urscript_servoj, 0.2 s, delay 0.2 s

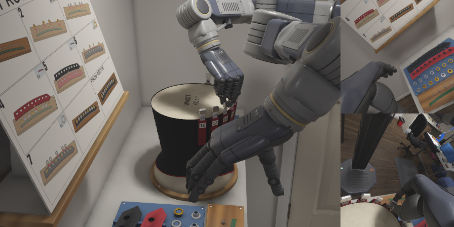R joints 23 90 -80 72 120 -98 -87, 449 -54 283, 6 -3 -100, -77 63 -6, 0, tips 16 38 124, 17 56 125, 7 45 63, -10 43 56, -22 41 51. L joints -14 101 72 106 -68 -104 -86, 430 393 363, 0 0 -100, -100 0 0, 96, tips 15 12 123, 21 -106 124, 4 -106 125, -13 -107 122, -28 -104 102. Torso joints 621. Base. Camera 445 861 728, 14 -87 -46, -99 -14 -5
servoj([0.3958, 1.5680, -1.3963, 1.2492, 2.0981, -1.7094, -1.5230]) # right
rq_move(255) # right
set_thumb([0.016, 0.038, 0.124]) # right
set_index([0.017, 0.056, 0.125]) # right
set_middle([0.007, 0.045, 0.063]) # right
set_ring([-0.010, 0.043, 0.056]) # right
set_little([-0.022, 0.041, 0.051]) # right
servoj([-0.2487, 1.7648, 1.2554, 1.8563, -1.1857, -1.8222, -1.5049]) # left
rq_move(0) # left
set_thumb([0.015, 0.012, 0.123]) # left
set_index([0.021, -0.106, 0.124]) # left
set_middle([0.004, -0.106, 0.125]) # left
set_ring([-0.013, -0.107, 0.122]) # left
set_little([-0.028, -0.104, 0.102]) # left
set_torso([0.621])
set_base([0.000, 0.000, 0.0000])

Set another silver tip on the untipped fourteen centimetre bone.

servoj([0.3990, 1.5594, -1.4147, 1.2502, 2.0946, -1.6938, -1.5350]) # right
set_thumb([0.019, 0.061, 0.115]) # right
set_index([0.021, 0.034, 0.115]) # right
set_middle([0.007, 0.044, 0.063]) # right
set_little([-0.021, 0.041, 0.052]) # right
servoj([-0.2496, 1.7587, 1.2624, 1.8594, -1.1796, -1.8174, -1.5076]) # left
set_torso([0.624])
set_base([0.000, 0.000, -0.0001])
